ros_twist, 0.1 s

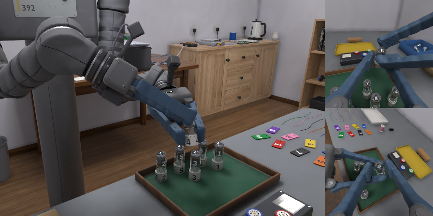R 652 180 155, 35 78 -51, 92 -18 36, 30. L 664 189 121, 97 -17 -15, -18 -98 -7, 24. Camera 1081 -72 346, -85 41 -34, 43 90 1

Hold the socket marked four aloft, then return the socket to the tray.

right_twist: {linear: {x: 0.000, y: 0.000, z: 0.000}, angular: {x: 0.00, y: 0.00, z: 0.00}}
right_gripper: {position: 0.030}
left_twist: {linear: {x: -0.003, y: 0.001, z: -0.005}, angular: {x: 0.00, y: 0.00, z: 0.00}}
left_gripper: {position: 0.000}
